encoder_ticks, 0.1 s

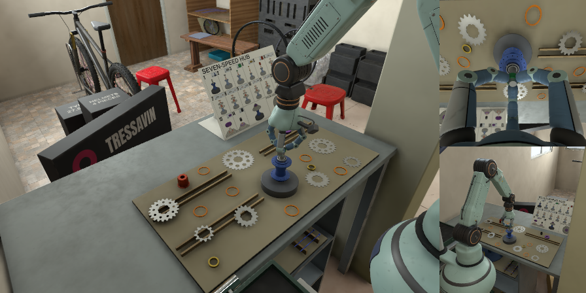R joints 0 23 117 0 36 -59, 431 2 972, 0 0 -100, 52 86 0, 14, tips 0 -15 132, 14 7 132, -12 7 132. Torso joints 319. Base. Camera -4 570 1490, 65 -50 -58, -63 -77 -4
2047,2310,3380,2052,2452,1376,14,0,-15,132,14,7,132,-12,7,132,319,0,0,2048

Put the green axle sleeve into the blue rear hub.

2047,2330,3384,2052,2428,1376,0,0,-9,128,4,1,126,-4,2,125,319,0,0,2048
